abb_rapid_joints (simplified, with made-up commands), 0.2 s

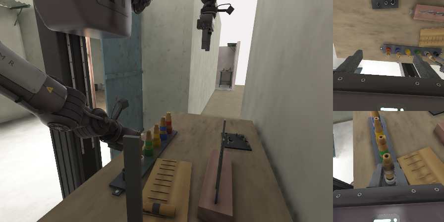R joints 25 57 -99 105 2 6 22, 231 -49 110, 14 80 -59, 99 -17 0, 23. L joints -28 126 31 124 -70 25 146, 398 291 449, 0 0 -100, 0 -100 0, 110. Torso joints 932. Base. Camera 505 -512 379, -33 90 -28, 94 34 2
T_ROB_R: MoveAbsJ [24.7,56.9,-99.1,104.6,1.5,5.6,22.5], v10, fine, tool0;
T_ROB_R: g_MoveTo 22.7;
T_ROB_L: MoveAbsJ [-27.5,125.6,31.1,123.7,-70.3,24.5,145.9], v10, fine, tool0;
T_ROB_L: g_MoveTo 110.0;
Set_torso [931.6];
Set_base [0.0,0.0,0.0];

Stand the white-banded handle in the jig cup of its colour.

T_ROB_R: MoveAbsJ [24.3,56.0,-99.1,102.9,1.9,6.3,22.3], v40, fine, tool0;
T_ROB_R: g_MoveTo 0.0;
